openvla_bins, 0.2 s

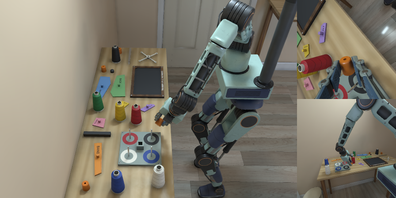R 59 98 1325, -29 32 90, 81 59 5, 29. Base. Camera 1057, 1 -74 -67

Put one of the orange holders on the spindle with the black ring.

126 128 123 150 118 112 0 128 128 128
